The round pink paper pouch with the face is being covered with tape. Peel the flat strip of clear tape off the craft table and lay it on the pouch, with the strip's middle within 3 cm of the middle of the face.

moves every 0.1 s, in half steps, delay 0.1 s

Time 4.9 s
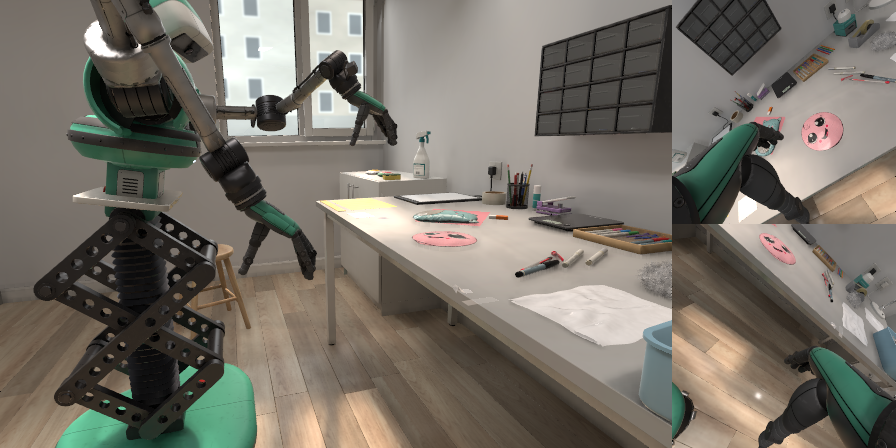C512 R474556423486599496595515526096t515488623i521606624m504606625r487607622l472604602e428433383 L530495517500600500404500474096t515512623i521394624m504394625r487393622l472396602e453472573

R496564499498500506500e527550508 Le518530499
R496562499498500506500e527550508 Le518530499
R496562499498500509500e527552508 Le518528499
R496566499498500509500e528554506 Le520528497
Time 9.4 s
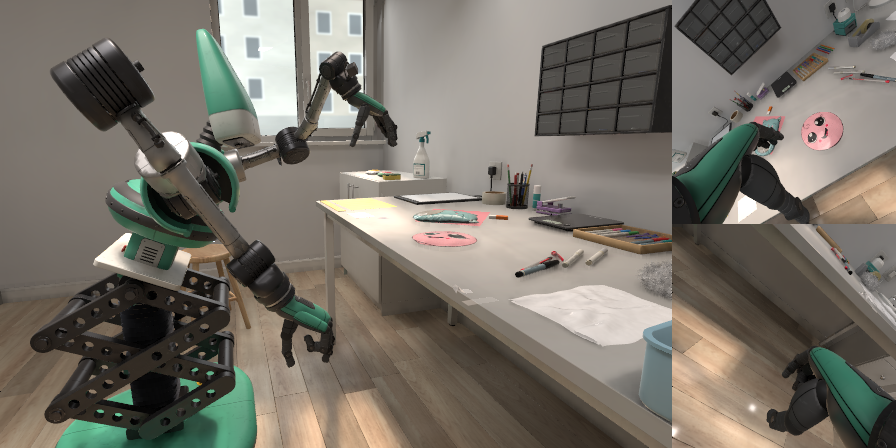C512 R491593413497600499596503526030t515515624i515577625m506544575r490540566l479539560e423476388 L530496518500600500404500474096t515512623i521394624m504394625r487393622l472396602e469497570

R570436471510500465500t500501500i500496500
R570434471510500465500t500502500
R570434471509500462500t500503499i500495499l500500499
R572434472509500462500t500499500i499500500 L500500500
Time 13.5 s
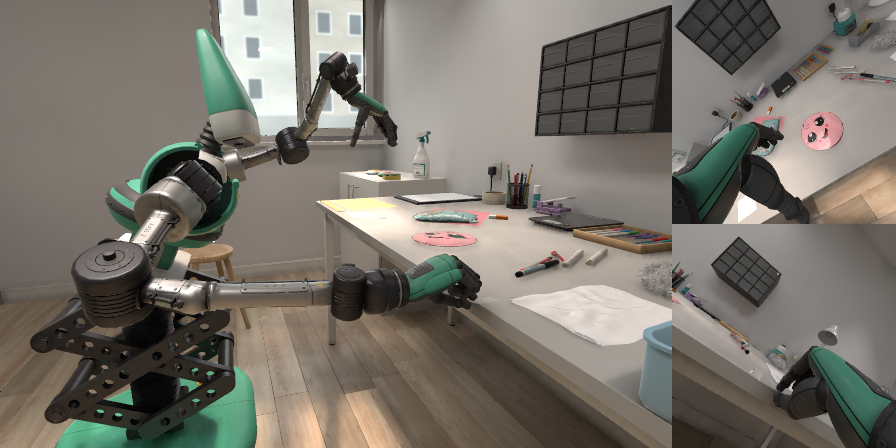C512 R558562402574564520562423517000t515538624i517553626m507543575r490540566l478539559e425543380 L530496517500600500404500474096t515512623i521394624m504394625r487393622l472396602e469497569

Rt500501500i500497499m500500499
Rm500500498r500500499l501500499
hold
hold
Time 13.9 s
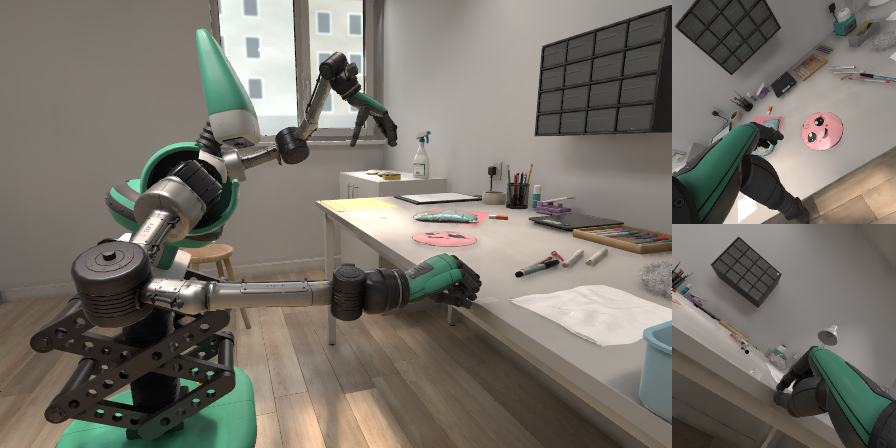C512 R558562402574564520562423517000t515538625i516553626m507544573r490540566l479539559e425543380 L530496517500600500404500474096t515512623i521394624m504394625r487393622l472396602e469497569

R501496498499500504500t500501499r500500499
R501492498498500506500
R503488500498500509500
R503488500497500510500
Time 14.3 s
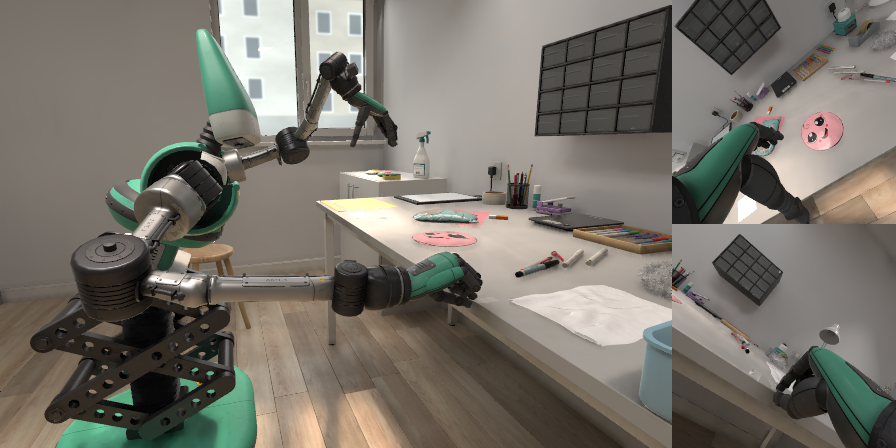C512 R559562402572566520564425518000t515538624i516552626m507543573r490540565l479539558e426540379 L530496518500600500404500474096t515512623i521394624m504394625r487393622l472396602e469497569

R504484501497500510500
R506484499497500510500
R506480499497502510500
R506480502495500509500
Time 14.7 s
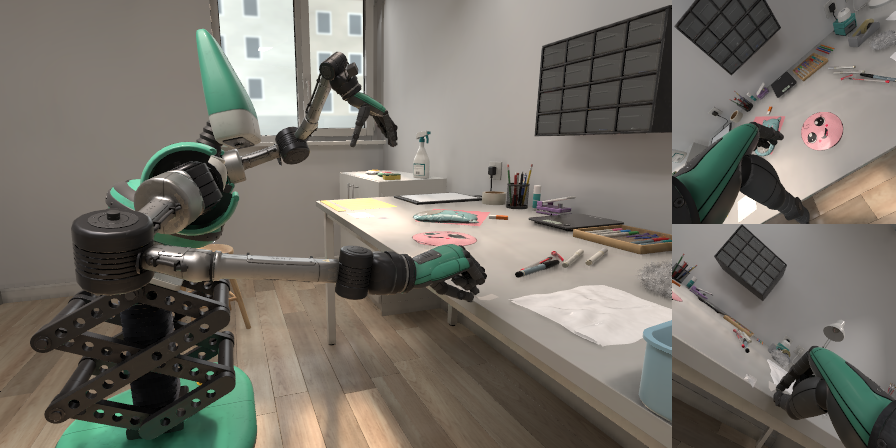C512 R560559402567572519569430519000t515538624i517551626m507543573r490540565l479539558e428530376 L530496517500600500404500474096t515512623i521394624m504394625r487393622l472396602e469497569

R509476505495500509500
R510470503498500509500
R511464506499500507500
R510460503
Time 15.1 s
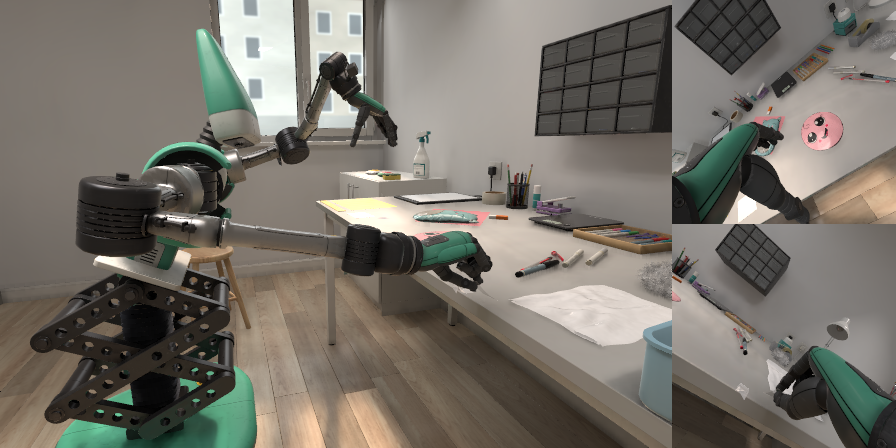C512 R561554403562576517573435520000t515538624i517551625m507543573r490540565l479539558e432518375 L530496517500600500404500474096t515512623i521394624m504394625r487393622l472396602e469497569

R510456503
R509452502
R504464501
R502482501498500499500
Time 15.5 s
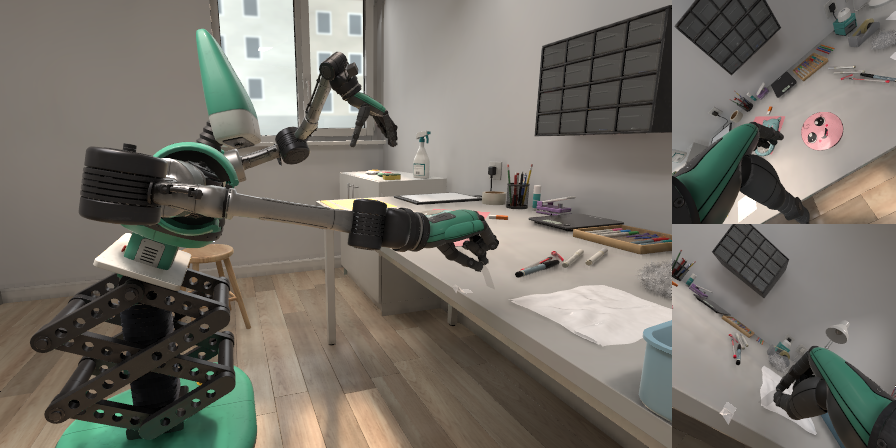C512 R563545404562577517574436520000t515538624i517551625m507543573r490540565l479539558e434508376 L530496517500600500404500474096t515512623i521394624m504394625r487393622l472396602e469497569

hold
hold
hold
Lt509495502i500496498m500499500
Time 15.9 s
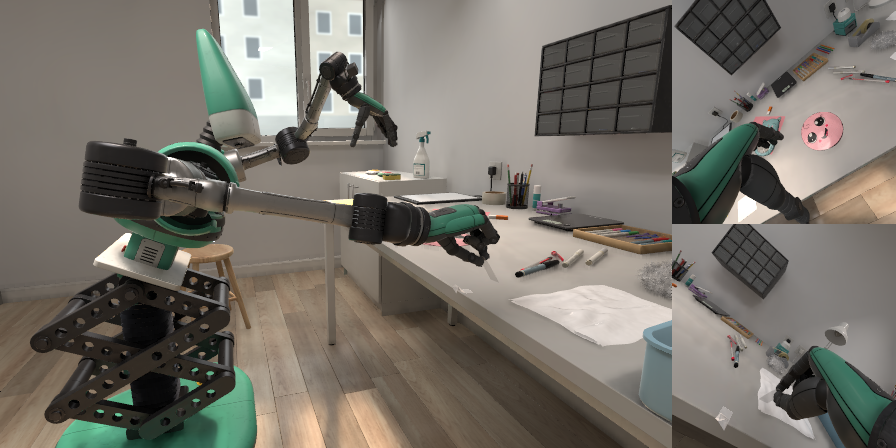C512 R564544404562577517574436520000t515538624i517551625m507543573r490540565l479539558e434507376 L530496517500600500404500474096t515512623i521394624m504394625r487393622l472396602e469497569

Lt540471500i501488494m500489498r500496499l500499499
Lt559440485i504472483m500473493r498485494l497496497
Lt548416465i505464474m500465486r497476489l493488491
Lt506412453i505471476m500470483r496474484l489482485
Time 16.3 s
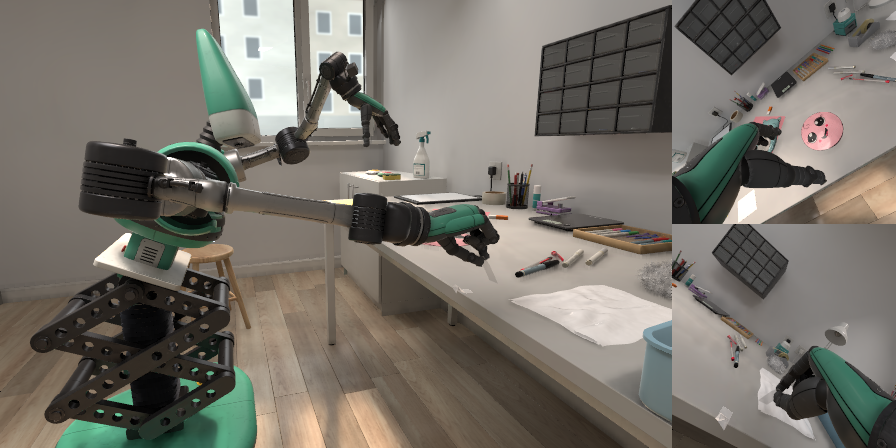C512 R564544404562576517574436520000t515538624i517551625m507543573r490540565l479539558e434507376 L530496517500600500404500474082t566473618i523378616m504374622r486384618l471396602e469497569

Lt482439464i502487487m500484488r497482487l491484485
Li501496495m500490491r498490491
Lt489491495m501494494r499491491l498497496
Lt494497499m501495495l499498498
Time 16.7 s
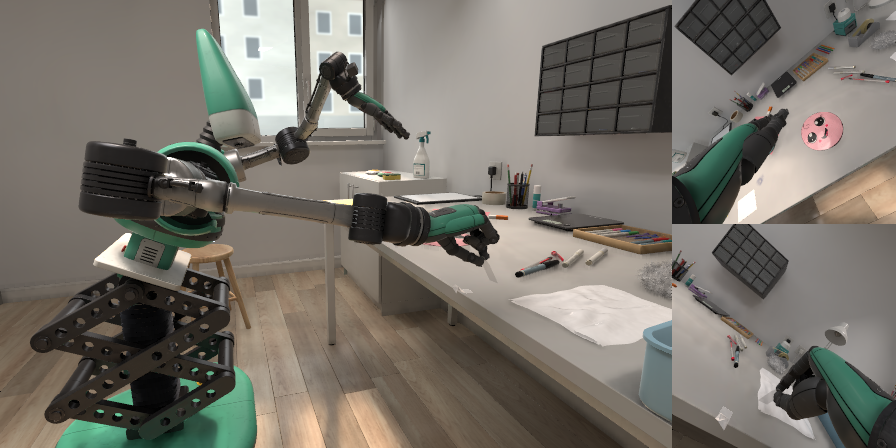C512 R564544404562576517574436520000t515538624i517551625m507543573r490540565l479539558e434507376 L530496517500600500404500474029t559398575i526359601m504350605r483360603l461378587e469497569

R502494524499500502500 L506514515500510497500e498508526
R506488558 L515532537498526496500m500499499r500499499e487518569
R511486587 L521546554496536495500t500499499e480524588
R514484599499500502500e543452516 L523550558496538495500l500500499e480538585
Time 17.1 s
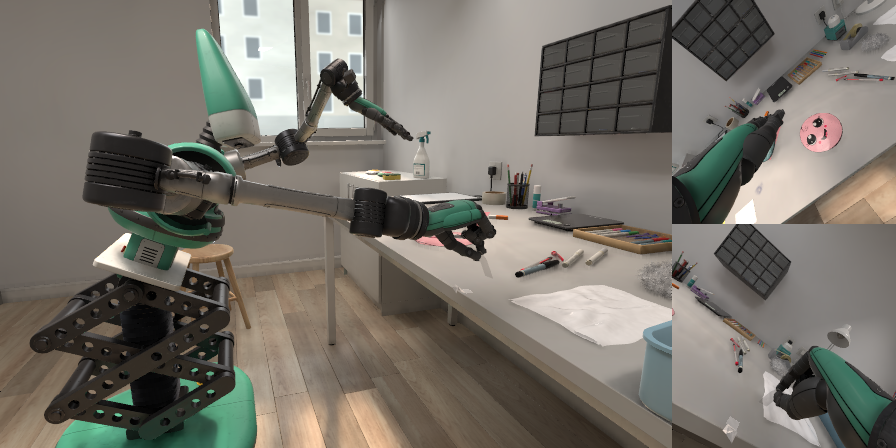C512 R564543411562577517574436520000t515538624i517551625m507543573r490540565l479539558e436504377 L532500522502600499401502485028t555396575i526359600m505347602r482355597l460377585e468498575

R515480602499500502500 L521548554498538493500e478548574
R514486609499498504500 L521552554498538493500
R516484613 L524550554498538493500t501501500
R515484618499498502500 L524548554498538493500e479562544
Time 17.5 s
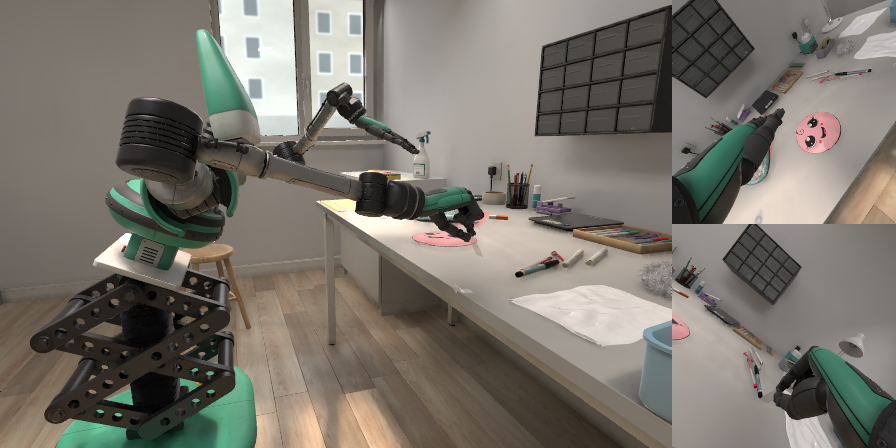C512 R567540432560578516576438521000t515538624i517551625m507543573r490540565l479539558e446495381 L537510533506600497401506512028t556396574i526359600m505347602r482355597l460377585e464507591

R514488619499500502500 L521550554496536495500t500500501
R515490618499500502500e575464550 L521548554495536494500
R515494621500500503500 L523550556495538494500
R517496622500498503500 L524550554498538493500
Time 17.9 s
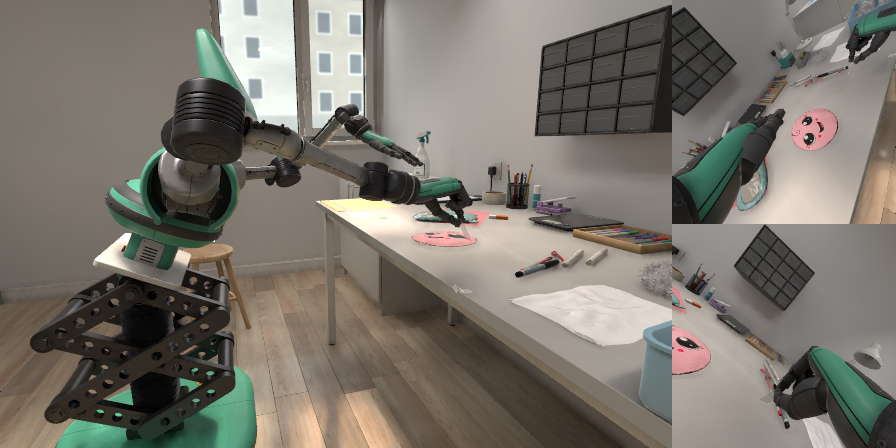C512 R570538455559580515577439521000t515538624i517551625m507543573r490540565l479539558e460488389 L541520543509599493408511537028t556396574i526359600m505347602r482355597l460377585e459519599

R515500621 L524550554498538493500
R515502618e567462590 L524548554498538493500
R515504615499500502500e564480585 L521546552498538493500
R514506612e562508571 L519540545498536493500
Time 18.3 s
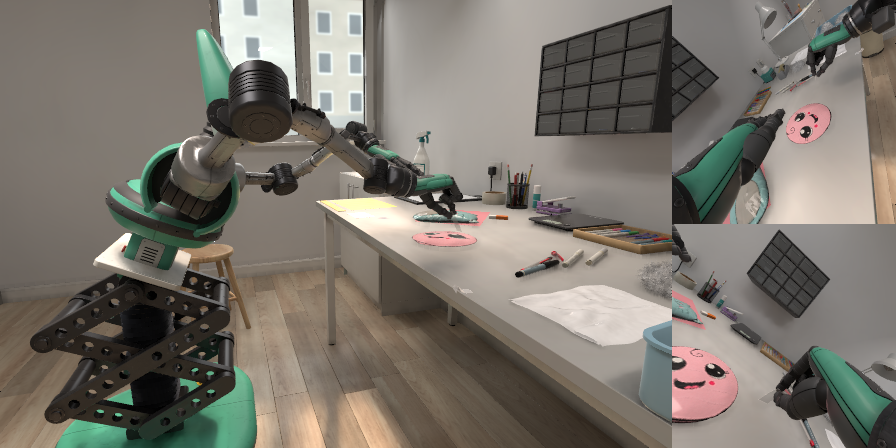C512 R574538480557580515578441521000t515538624i517551625m507543573r490540565l479539558e475480405 L547530554511599488422516560028t556396575i526359600m505347602r482355597l460377585e456527602

R512510605500500503500e561534555 L514534534498538493500
R513508601e556540551 L513528525498538493500
R512504593500498500500e550538554 L514542524499528494500
R510506589500498500500e542536553 L518566526
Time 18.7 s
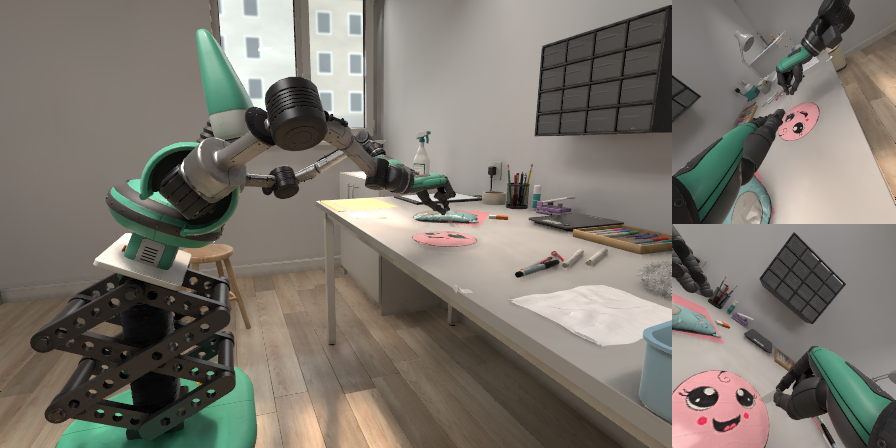C512 R577540501556582515579442521000t515538624i517551625m507543573r490540565l479539558e487484419 L550537561512598483441521578028t556396575i526359600m505347602r482355597l460377585e457529601

R508504562e531532539 L515560519
R504500528500500500500 L508528509500500500500
R500498503
hold
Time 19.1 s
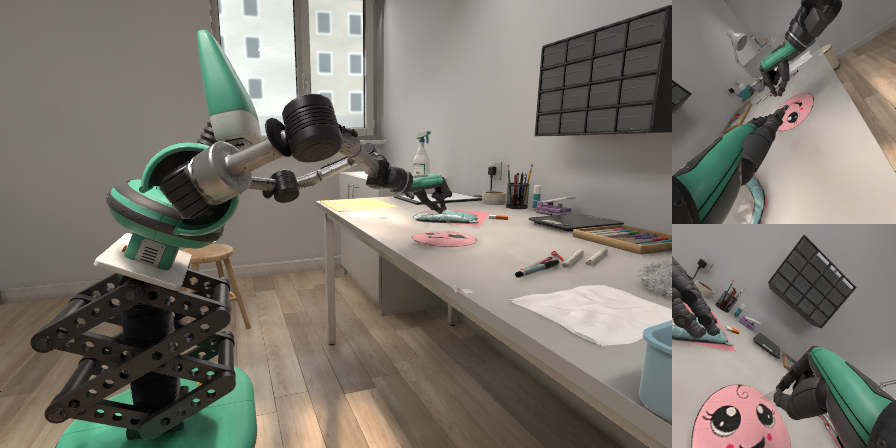C512 R578541511555582515579443522000t515538624i517551625m507543573r490540565l479539558e493489427 L552547565512598483443521580028t556396575i526359600m505347602r482355597l460377585e457533599

hold
hold
R500500497
R500494490
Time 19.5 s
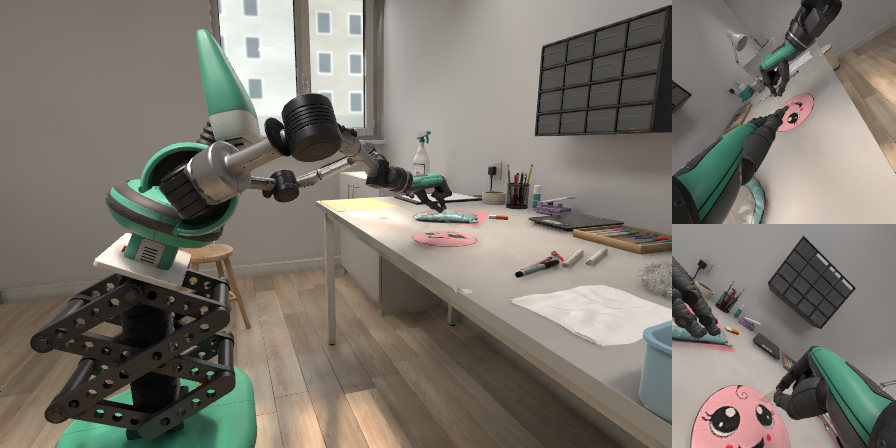C512 R578541511555582515579443522000t515538624i517551625m507543573r490540565l479539558e493489427 L552547564512598483443521580028t556396575i526359600m505347602r482355597l460377585e457533599

R505482474501502498500
R511468450501506498500
R513458427501508498500e471480455
R511448407501508498500e458474443
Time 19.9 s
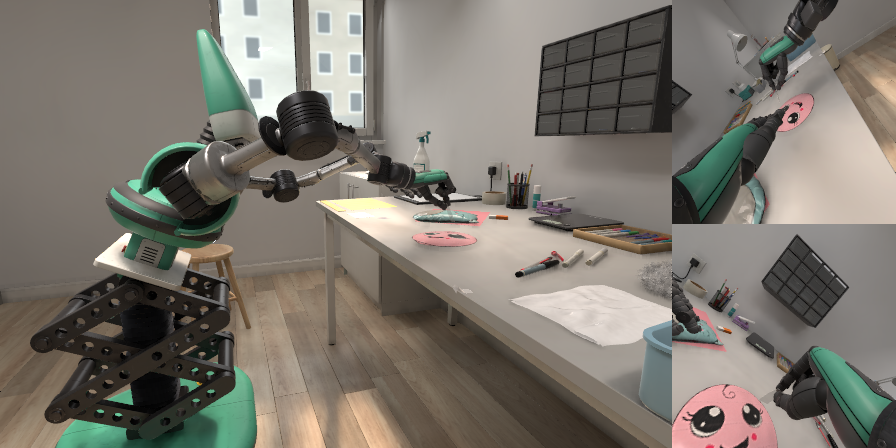C512 R579537504556582514579442520000t515538624i517551625m507543573r490540565l479539558e491489423 L552546564512598483443521580028t556396575i526359600m505347602r482355597l460377585e457533599

R506438391502510497500e449476432
R500438379501512496500e441484426
R494438374501512496500e433490423
R484442374501512496500e429500422
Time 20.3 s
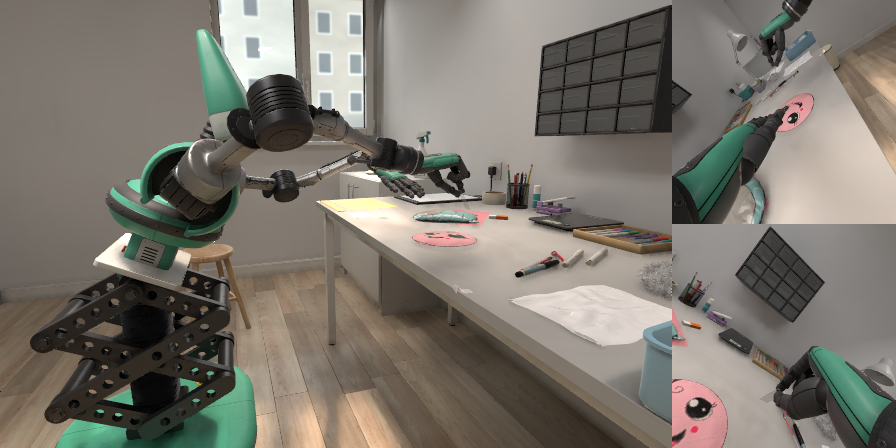C512 R581525482559580511579440513000t515538624i517551625m507543573r490540565l479539558e482484410 L552546564512598483443521580028t556396575i526359600m505347602r482355597l460377585e457533599

R475448382501510496500e427510424
R465458395501506496500e428522429
R460470411501502496500e432534435
R457482431501500496500e440546444
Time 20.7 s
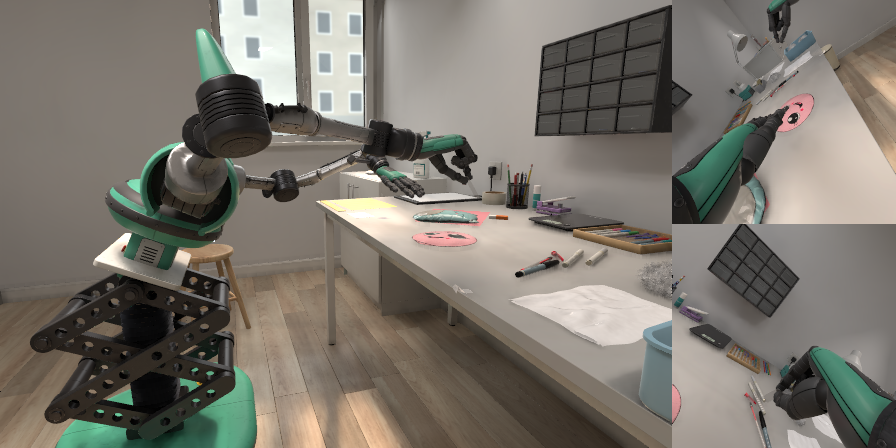C512 R575515459563578509577437508000t515538624i517551625m507543573r490540565l479539558e467486394 L552546564512598483443521580028t556396575i526359600m505347602r482355597l460377585e457532599

R457486454501496496500e450550454
R457492477500492497500e461554462
R461492495501488498500e472552471
R464496507501486498500e480546480
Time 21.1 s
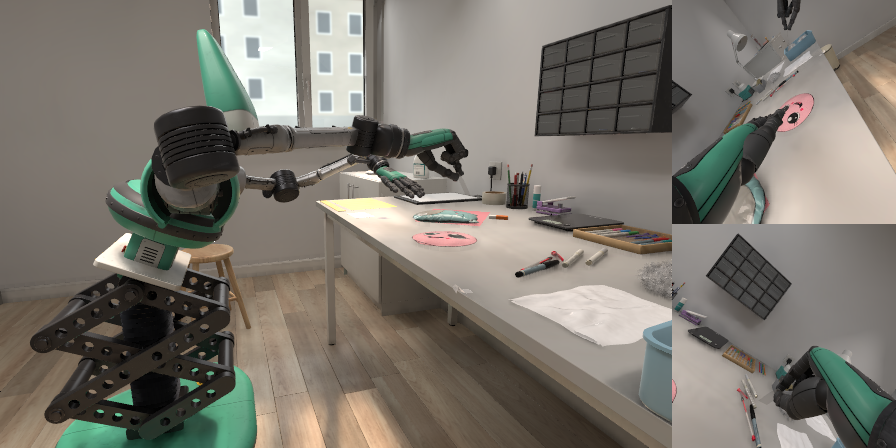C512 R567513451564576512575434511000t515538624i517551625m507543573r490540565l479539558e457497384 L552546564512598483443521580028t556396575i526359600m505347602r482355597l460377585e457533599

R467496517502486497500e487544485
R470496522500486497500e492534491
R474492523500488497500e495526494
R481494521501490498500e498518496
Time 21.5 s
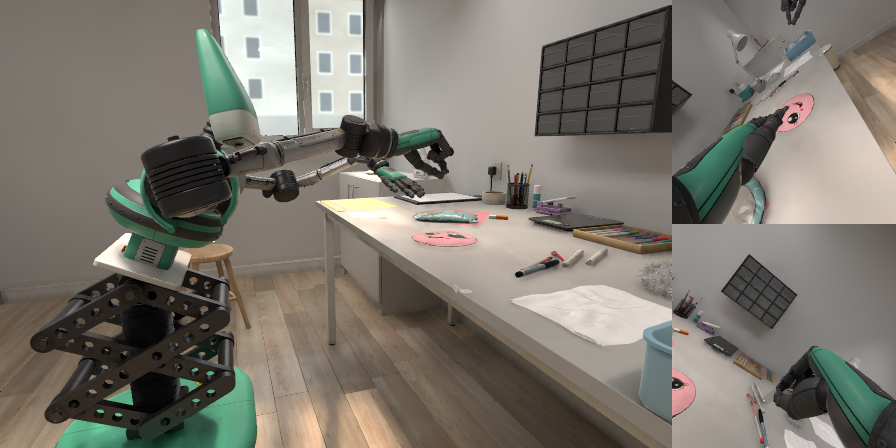C512 R560512455564574519572433518000t515538624i517551625m507543573r490540565l479539558e453506380 L552546564512598483443521580028t556396575i526359600m505347602r482355597l460377585e457532599

R486494515501492498500e498508499
R492498507e498502499
hold
hold
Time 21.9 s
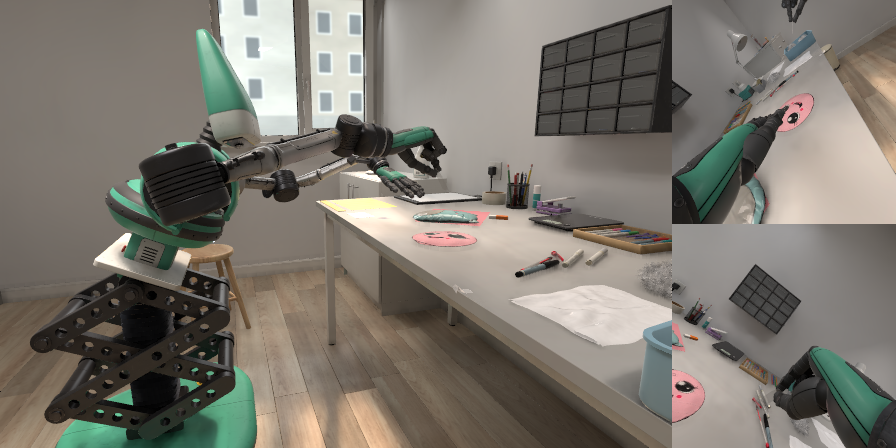C512 R558511458564573523571432520000t515538624i517551625m507543573r490540565l479539558e453508380 L552546564512598483443521580028t556396575i526359600m505347602r482355597l460377585e457533599

hold
R496532502e516584499
R490564503e519652507
R492588507e510650513
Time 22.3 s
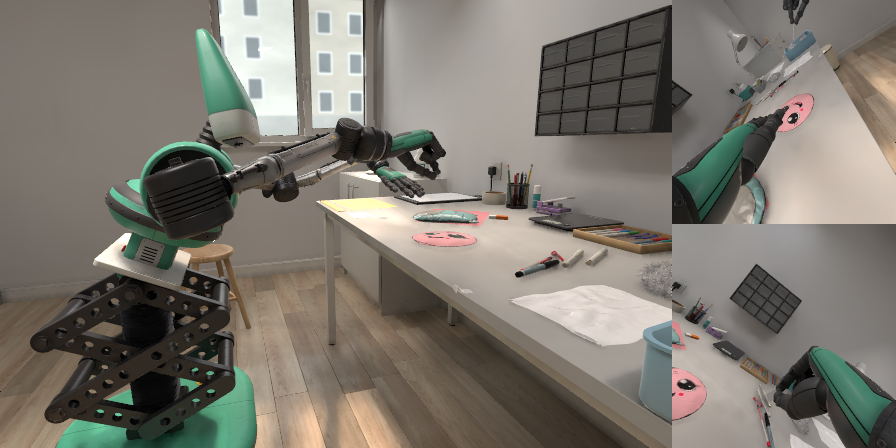C512 R557515458564574523571432521000t515538624i517551625m507543573r490540565l479539558e454513380 L552546565512598483443521580028t556396575i526359600m505347602r482355597l460377585e457532599

R496588515
R506574532e514552518 L499498502
R516548548500502503500e538546532
R524530557498502506500e559554548
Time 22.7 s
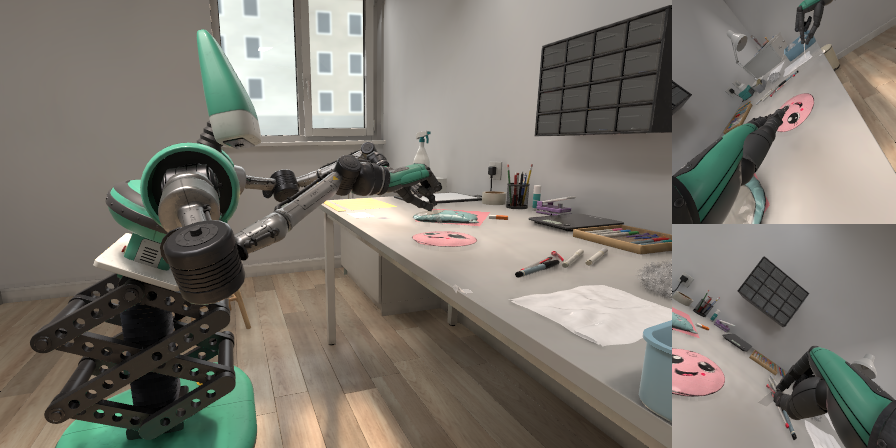C512 R558532463564574522571433520000t515538624i517551625m507543573r490540565l479539558e456536383 L552546564512598483443521580028t556396575i526359600m505347602r482355597l460377585e457533599

R532522570498502506500e573566569
R540516579496502505500
R542508586496502505500
R539506583496502505500
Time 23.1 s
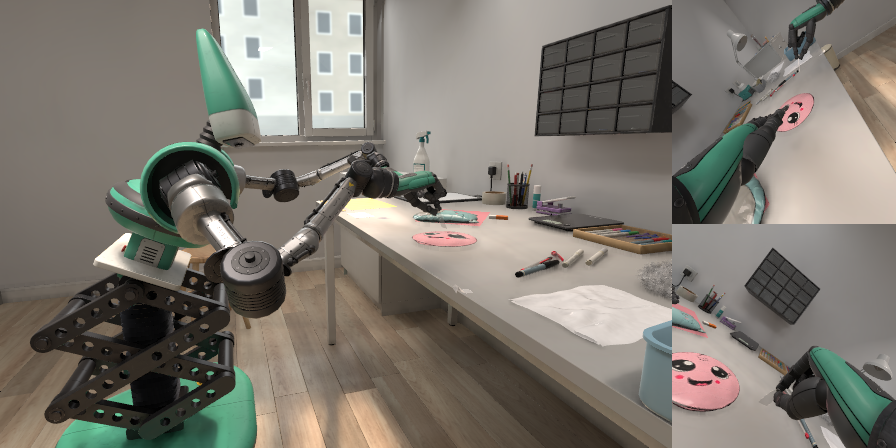C512 R564537478561577520574436521000t515538624i517551625m507543573r490540565l479539558e470548396 L552547564512598483443521580028t556396575i526359600m505347602r482355597l460377585e457532599

R538506582498502503500
R540506579499502504500
R538508578499502504500
R538508575496502505500
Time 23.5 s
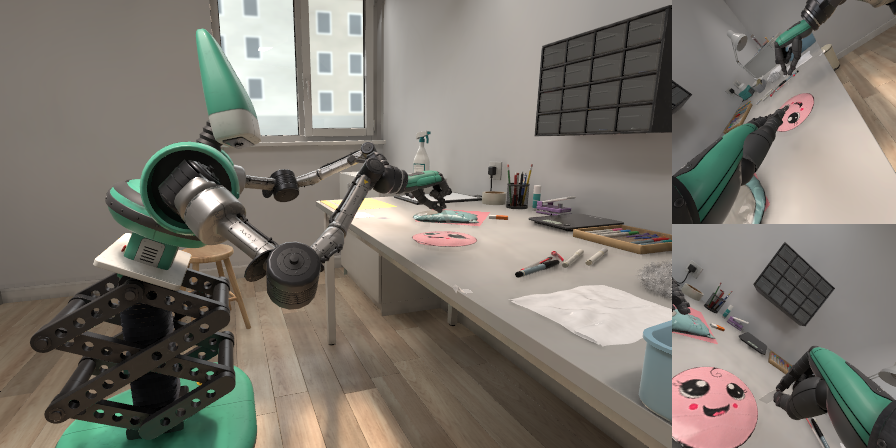C512 R572538495558580518577440522000t515538624i517551625m507543573r490540565l479539558e483554415 L552546565512598483443521580028t556396575i526359600m505347602r482355597l460377585e457532599

R537508574496502505500
R536506568499502504500e532488570
R524506544e520490543
hold
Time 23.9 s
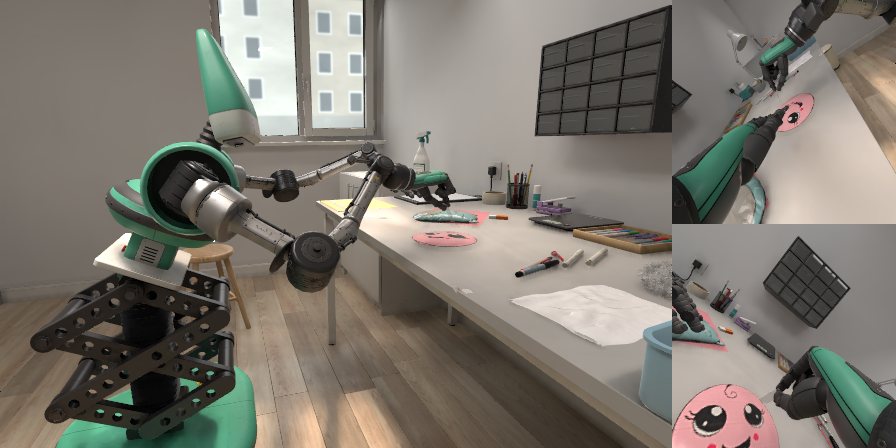C512 R579540511555582515579443523000t515538624i517551625m507543573r490540565l479539558e491553431 L552546565512598483443521580028t556396575i526359600m505347602r482355597l460377585e457532599

hold
hold
hold
hold
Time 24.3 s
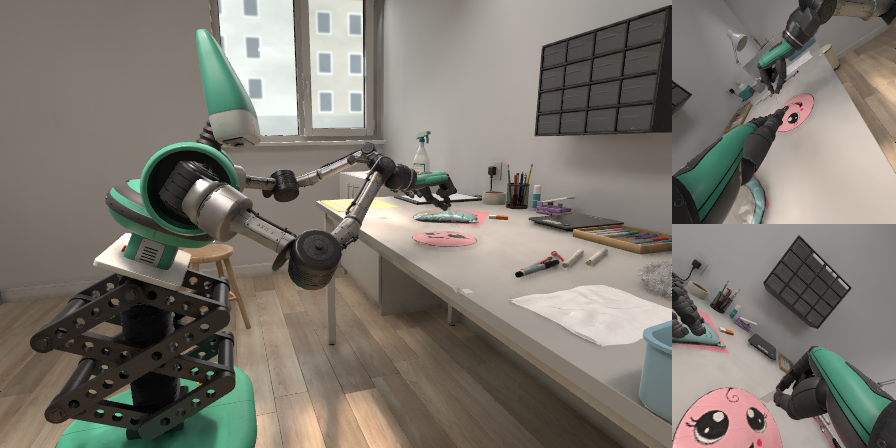C512 R579540511555582516579443522000t515538624i517551625m507543573r490540565l479539558e492552433 L552546564512598483443521580028t556396575i526359600m505347602r482355597l460377585e457532599

hold
hold
hold
R498518509499502502500 L501528488
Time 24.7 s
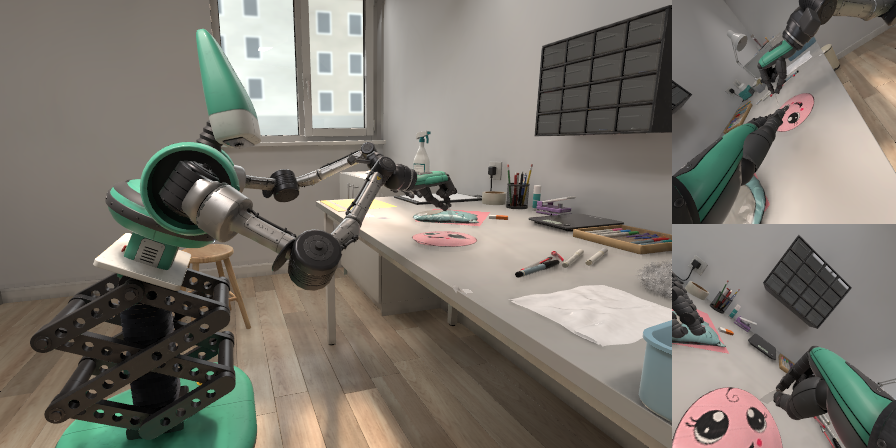C512 R579540511555582516579443522000t515538624i517551625m507543573r490540565l479539558e492552433 L552546565512598483443521580028t556396575i526359600m505347602r482355597l460377585e457532599

R498536516499502504500 L506554479
R499544517498500506500 L505548484l500500501
R502532507498500509500 L502516494
R500522500497500510500
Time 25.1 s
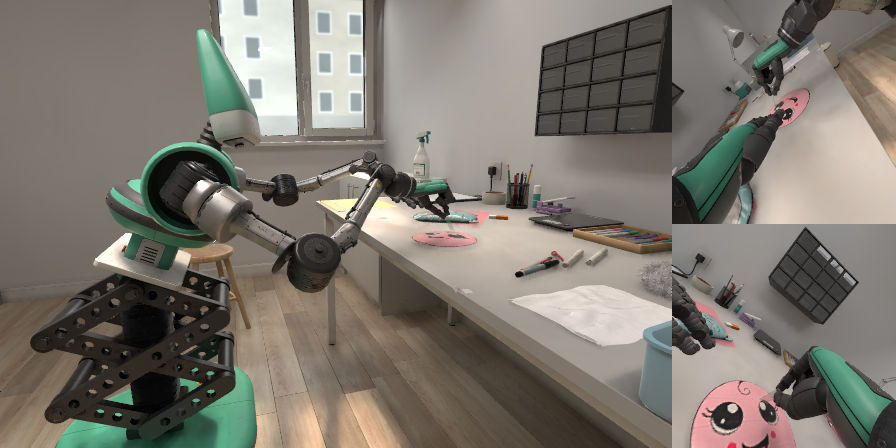C512 R579547513553584514581445522000t515538624i517551625m507543573r490540565l479539558e491554435 L553554562512598483443521580028t556396575i526359600m505347602r482355597l460377585e457536598

R497520498497500513500
R496520499496500515500 Ll500500499
R496518499496500515500 Ll500500499
R496516499496500515500
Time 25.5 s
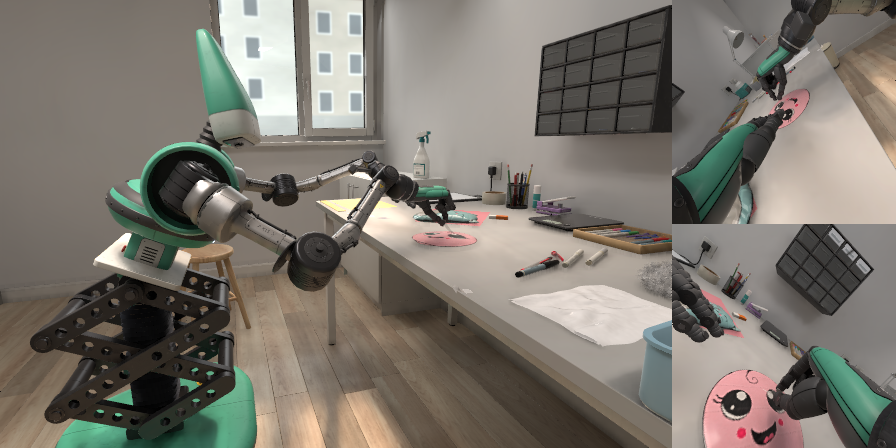C512 R578552513545589512586454523000t515538624i517551625m507543573r490540565l479539558e491554436 L553554562512598483443521580028t556396575i526359600m505347602r482355597l460377585e457536598

R496514499496500515500
R498510499495500516500
R501508498495500519500 Ll500500501
R506504499493500525500t500501500i500499500
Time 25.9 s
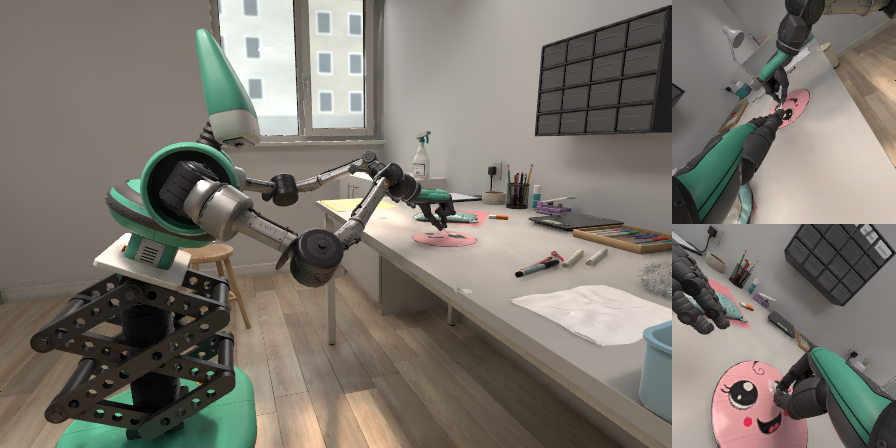C512 R577555513534593509590464525000t515538624i517551625m507543573r490540565l479539558e493553438 L553554562512598483443521580028t556396575i526359600m505347602r482355597l460377584e457536598

R509502502492500529500t500499500i500501500
R512500504492500534500t500498500i500502500
R512500504492500534500t500497500i500502500 Ll500499499
R506498502493500522500t500498500i499505500
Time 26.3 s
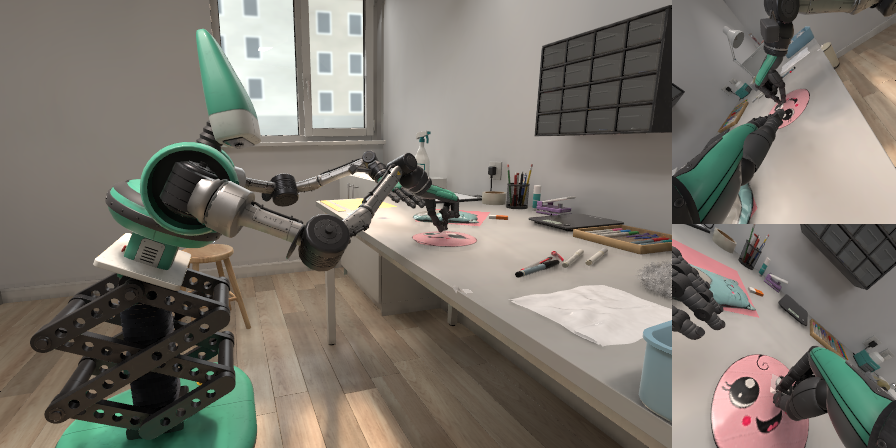C512 R579556513513599504595486526000t515536624i517550625m507543573r490540565l479539558e496546444 L553554562512598483443521580028t556396575i526359600m505347602r482355597l460377585e457536598

Rt500495500i498513501
Rt500495500m500500501r500500501l500500501 Ll500499499
R500498500500500500500t500495500i499508500
Rt500496500i500502499
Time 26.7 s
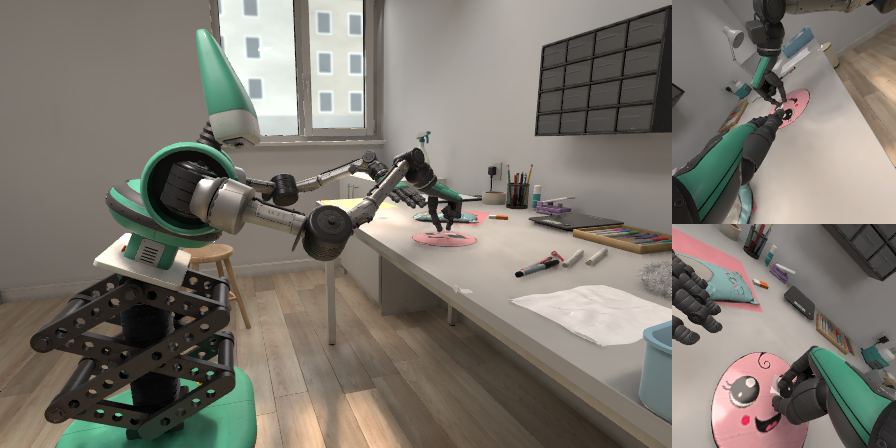C512 R579556513507600502596493526006t515531624i515560626m507543573r490540565l479539559e498542448 L553554562512598483443521580028t556396575i526359600m505347602r482355597l460376584e457536598

hold
hold
hold
hold
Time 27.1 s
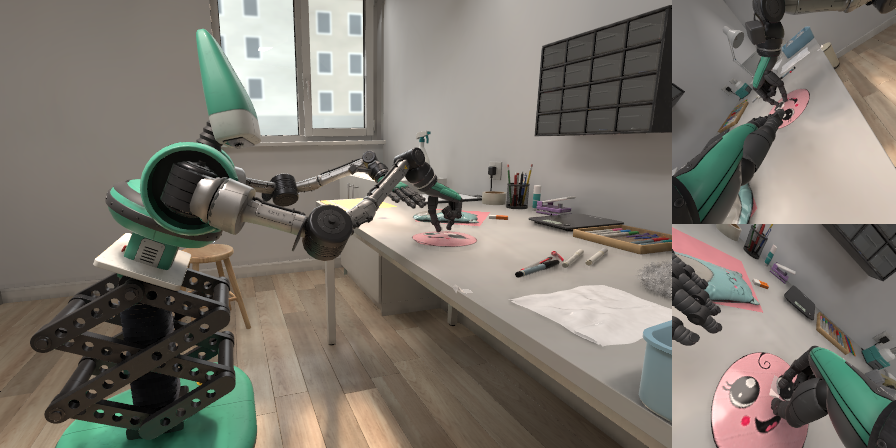C512 R579556513507600502596493527008t515528624i516560625m507544574r490540566l479539559e498542449 L553554562512598483443521580028t556396575i526359600m505347602r482355597l460376584e457536598

Rt501501500
R497498500
hold
R500498500t500502500
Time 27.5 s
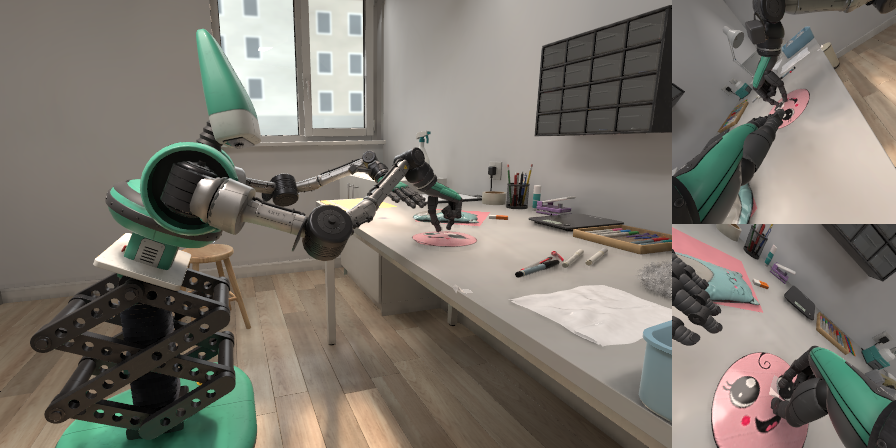C512 R579556513507600502596493527008t516529624i516560625m507544574r490540566l479539559e498542449 L553554562512598483443521580028t556396575i526359600m505347602r482355597l460376584e457536598

hold
R503500500498500509500 L505512491
R504502501496500522500 L511534476
R506504502493500532500 L517554458
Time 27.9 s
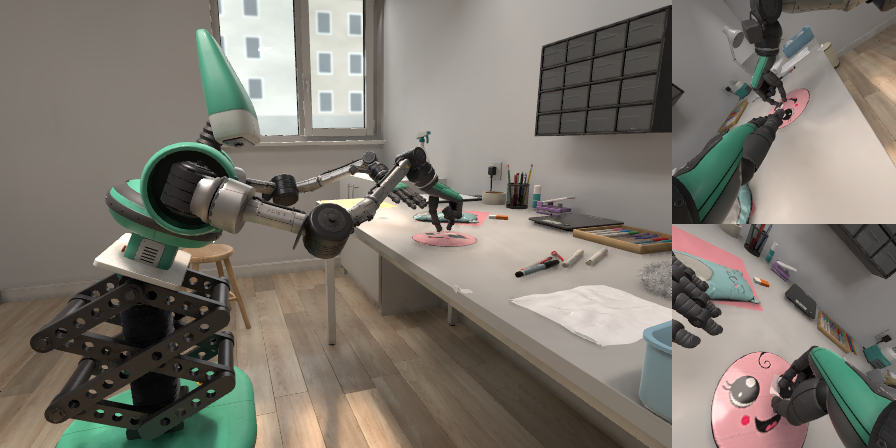C512 R579556513503600501596497527006t516531624i516560625m507544574r490540566l479539559e498541449 L554556561512598483443521580028t556396575i526359600m505347602r482355597l460376584e457536598

R506506502490500535500t499500500 L519558446
R506506502491500531500 L516554444
R506506502492500527500 L509548452
R504506501494500521500 L506540466
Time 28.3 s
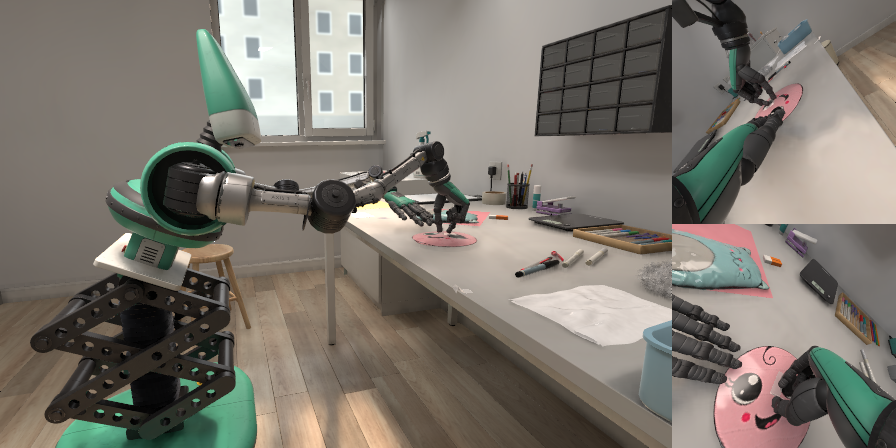C512 R579558513479598494594521526006t515531624i516560625m507544574r490540566l479539559e500530460 L557567550512598483443521580028t556396575i526359600m505347602r482355597l460376584e460541592

R503506502496500515500t500502500 L505532481e501508493
R502506501497500510500t501508498i501493498m500500499r500500499l500500499 L502524494
R500506500498500506500t502514496i502487496m500500497r500500497l500500497 L500522497i500499499
Rt501511497i501490497m500500498r500500498l501500498 L498520499i500500499
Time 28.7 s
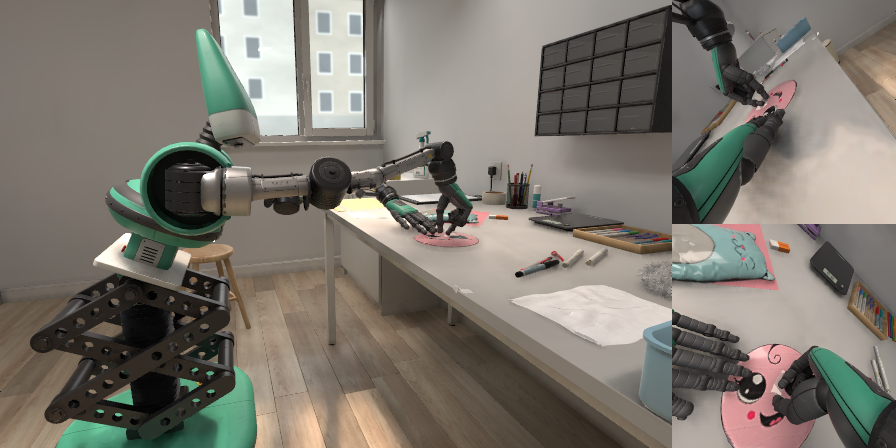C512 R579559514469595491591532526000t515535623i516556624m507544573r490540565l479539559e499518470 L558572547513598482443522579030t556396575i526357597m504345600r482355597l460376584e460543590

R500502497t500501500i500501500l501500500 L500516500i501499498m500503503
R497500498t499490502i498512502m500500502r500500502l500500502 Li501500498m500504505
R494498498501500498500t499487502i498514502 L499512502i501503502r500502502
R494498498t499487502r500500502l500500502 Li501501499m500505507
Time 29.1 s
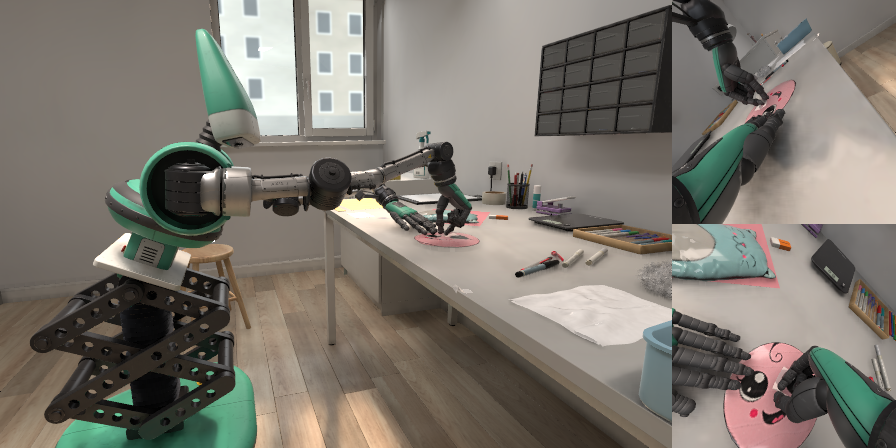C512 R578559513469595491591532525001t515535623i516558624m507544573r490540565l479539558e499519470 L558573547514597481444524579031t556396575i527355596m504344598r483354596l460376584e459544590

Rt500491501m499500501 Li500503502m500506507
R500500500500500500500t500494500 Li501503501m500506507r500502502
Rt500497500 Li501500497
Li501499496m500507508r500502502
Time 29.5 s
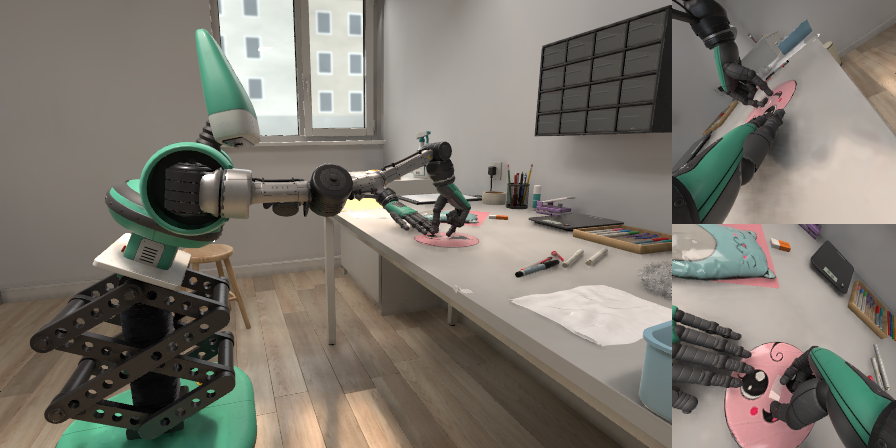C512 R578559513470595492591532525016t515524624i515566625m506544574r490540566l479539560e500522467 L558573546515597481444524579031t556396575i527356596m504344599r482355597l460376584e459544590

Rt500501500 Li501499497m500508508
Rt501509499i501494499m500500499r500500499l500500499 Li500501501m500509509
R503502500t501516497i502488497m500500497r500500497l500500497 Li499502504m500509510r500503503
Rt501519495i502484495l501500497 Li499502504m500510511r500503504
